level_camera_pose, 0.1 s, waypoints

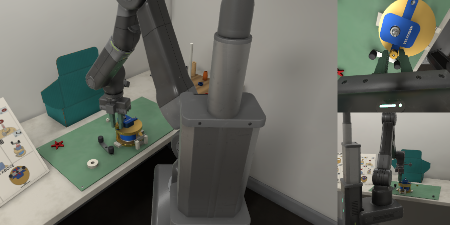R -195 614 890, 0 100 0, 95 0 -30, 22. Base. Camera 703, 1 53 85, 100 -2 0
R451654472500600500595500470022 B500500500

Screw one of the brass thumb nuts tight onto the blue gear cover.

R451654473500600500600500494008
